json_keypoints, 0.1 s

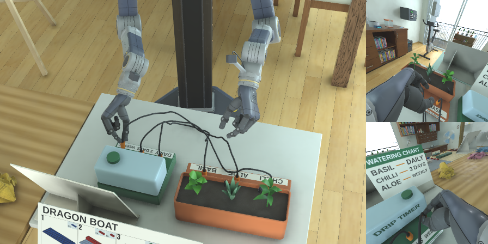R 622 -206 868, 66 28 -69, 39 -92 0, 0, tips 15 35 125, 16 54 126, 7 44 67, -10 41 60, -22 41 54. L 668 121 961, 36 -62 -69, -86 -50 0, 13, tips 15 -27 124, 15 -66 125, 7 -43 74, -10 -40 66, -21 -39 60. Base. Camera 1593 76 2045, -66 -6 -75, -4 100 -5
{"right": {"points": [542.1, -240.0, 951.0, 617.7, -197.0, 867.6, 625.4, -215.4, 867.6], "thumb": [14.5, 34.8, 124.9], "index": [16.5, 53.7, 125.7], "middle": [6.8, 44.0, 67.4], "ring": [-10.0, 41.4, 59.6], "little": [-21.6, 40.6, 53.9]}, "left": {"points": [624.3, 195.8, 1043.9, 653.8, 112.7, 960.9, 682.0, 129.1, 960.9], "thumb": [15.2, -27.3, 124.2], "index": [15.5, -66.5, 125.2], "middle": [6.6, -43.5, 73.8], "ring": [-9.6, -40.2, 65.8], "little": [-21.1, -39.2, 59.6]}, "base": [0.0, 0.0, 0.000]}

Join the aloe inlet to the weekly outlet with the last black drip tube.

{"right": {"points": [539.5, -239.8, 944.2, 614.9, -196.5, 860.9, 622.9, -215.4, 860.9], "thumb": [15.8, 40.7, 123.4], "index": [17.4, 48.0, 123.8], "middle": [6.8, 44.0, 67.5], "ring": [-10.0, 41.5, 59.6], "little": [-21.2, 41.3, 53.1]}, "left": {"points": [624.3, 195.7, 1043.9, 653.8, 112.6, 960.9, 682.2, 129.2, 960.9], "thumb": [15.3, -27.6, 124.4], "index": [15.2, -66.9, 125.2], "middle": [6.5, -43.4, 73.6], "ring": [-9.7, -40.3, 65.5], "little": [-20.4, -38.4, 59.0]}}
